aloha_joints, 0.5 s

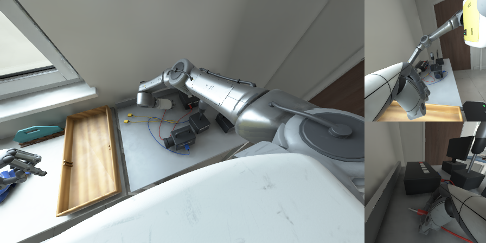R joints 78 9 -117 40 -102 85 6, 683 -159 13, 47 -26 -85, -49 -87 0, 1, tips 18 38 122, 19 64 124, 7 47 73, -11 44 65. L joints -29 88 24 126 141 -61 -46, 349 362 284, -22 -40 -89, -46 85 -27, 0, tips 23 -48 87, 19 -52 135, 7 -47 80, -11 -43 72. Torso joints 811. Base. Head -23 58. Camera 119 -23 696, 49 -21 -85, -38 -92 0
[-0.510, 1.538, 0.426, 2.193, 2.465, -1.058, -0.808, 0.00, 0.023, -0.048, 0.087, 0.019, -0.052, 0.135, 0.007, -0.047, 0.080, -0.011, -0.043, 0.072, 1.354, 0.160, -2.042, 0.702, -1.774, 1.487, 0.102, 0.01, 0.018, 0.038, 0.122, 0.019, 0.064, 0.124, 0.007, 0.047, 0.073, -0.011, 0.044, 0.065, 0.811, 0.000, 0.000, 0.000, -0.394, 1.009]

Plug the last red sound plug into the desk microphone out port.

[-0.509, 1.538, 0.426, 2.193, 2.465, -1.059, -0.808, 0.00, 0.023, -0.049, 0.087, 0.018, -0.053, 0.135, 0.007, -0.047, 0.080, -0.011, -0.043, 0.072, 1.396, 0.197, -2.035, 0.779, -1.762, 1.509, 0.122, 0.00, 0.018, 0.041, 0.121, 0.019, 0.060, 0.122, 0.007, 0.047, 0.073, -0.011, 0.044, 0.064, 0.811, 0.000, 0.000, 0.000, -0.393, 1.009]
